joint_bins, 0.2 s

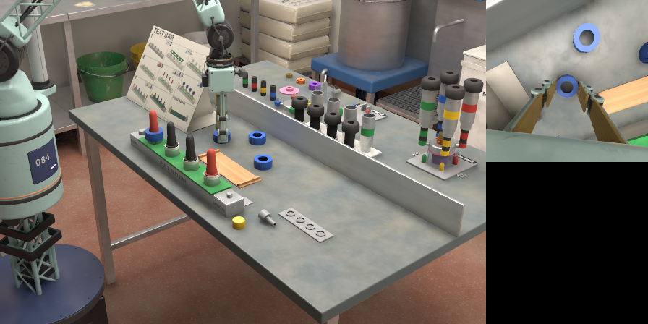R joints -30 41 117 0 22 0, 615 339 32, 0 0 -100, 50 -87 0, 54. Torso joints 123. Base. Camera 1461 -1376 939, -36 80 -47, 91 41 0

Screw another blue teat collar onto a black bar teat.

128 126 128 128 129 126 75 128 128 128 128
